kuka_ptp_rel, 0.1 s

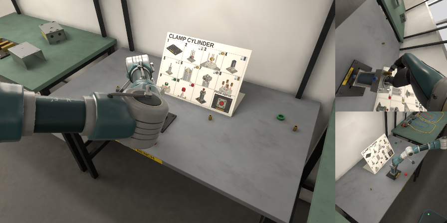R joints 57 34 -77 77 64 -31 -41, 664 -66 196, 47 -12 -87, 28 96 2, 1, tips 16 35 124, 16 58 125, 7 45 63, -10 43 56, -22 42 51. Torso joints 899. Base. Camera 56 -583 771, 61 42 -67, 52 -85 -6

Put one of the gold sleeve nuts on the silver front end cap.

PTP_REL {A1 -1.67, A2 -0.50, A3 1.84, A4 1.86, A5 -11.21, A6 -1.99, A7 12.63}
GRIP(0.5)
